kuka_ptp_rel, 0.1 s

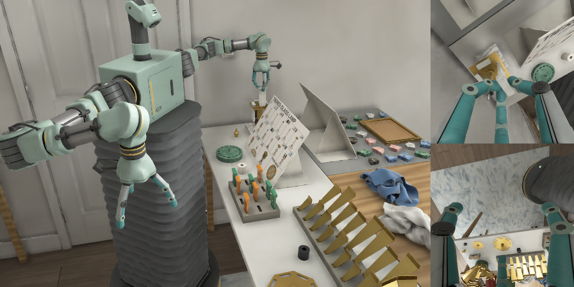R joints 116 85 -99 116 -127 130 74, 333 -451 372, 0 0 -100, 0 100 0, 142, tips 0 -82 147, 71 41 147, -71 41 147. L joints 106 108 -98 84 -128 117 -114, 210 701 273, 9 -11 -99, 62 -77 14, 9, tips 0 19 147, 6 -7 143, -7 -7 143. Torso joints 432. Base. Camera 871 -1027 969, -42 77 -49, 88 47 -3

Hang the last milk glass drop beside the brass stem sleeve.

L: PTP_REL {A1 -0.36, A2 -0.30, A3 -0.05, A4 0.36, A5 -0.27, A6 -0.11, A7 -0.36}
L: GRIP(0.0)
